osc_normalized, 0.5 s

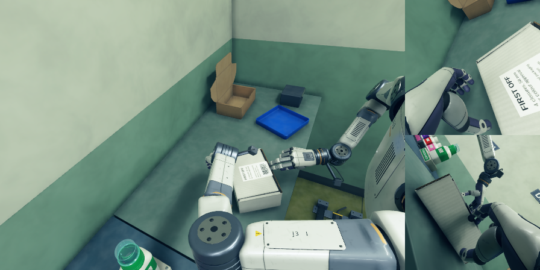R 377 -147 850, 77 11 -62, 43 63 65, 64, tips 15 11 124, 26 92 126, 7 88 126, -10 40 66, -21 39 60. L 561 -14 865, -2 2 -100, -68 73 3, 75, tips 22 3 122, 22 -92 124, 4 -82 125, -13 -82 122, -28 -84 110. Base. Camera 283 508 1564, 43 -64 -64, -87 -49 -9

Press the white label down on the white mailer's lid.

[0.210, -0.363, 0.320, 0.189, 0.065, -0.070, -0.19, 0.000, 0.000, 0.000, -0.015, -0.076, 0.002, -0.006, -0.007, -0.004, 0.000, 0.000, 0.000, 0.000, 0.000, 0.000, -0.226, 0.294, 0.405, 0.009, 0.021, 0.184, -0.17, -0.046, -0.084, 0.014, 0.003, 0.033, 0.005, 0.000, 0.000, 0.000, 0.000, 0.000, 0.000, 0.000, 0.000, 0.000, 0.000, 0.000, 0.000]
